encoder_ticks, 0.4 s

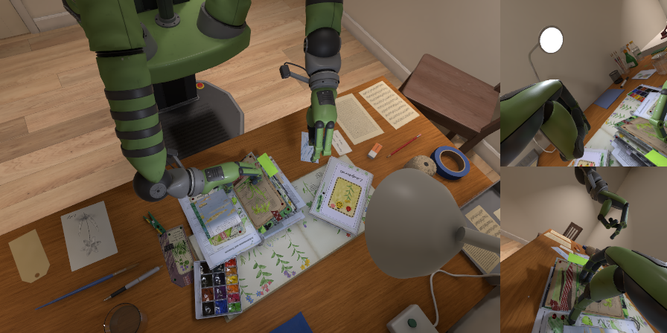R joints -20 53 -37 97 -92 -72 39, 657 -81 44, 9 47 -88, 22 85 47, 62, tips 15 2 145, 23 79 143, 6 79 143. L joints -24 31 -16 111 -25 -24 3, 729 63 188, 46 -20 -86, -76 42 -50, 0, tips 22 -48 91, 16 -41 144, 7 -34 81. Torso joints 362. Camera 918 -281 734, -37 32 -87, 50 86 10
1826,2654,1633,3152,999,1233,2492,62,15,2,145,23,79,143,6,79,143,1777,2403,1867,3310,1761,1778,2086,0,22,-48,91,16,-41,144,7,-34,81,362

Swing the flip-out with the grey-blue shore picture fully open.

1829,2656,1634,3150,1000,1233,2490,62,15,2,145,23,79,143,6,79,143,1777,2403,1868,3310,1760,1779,2086,0,23,-48,91,15,-42,144,6,-34,81,362
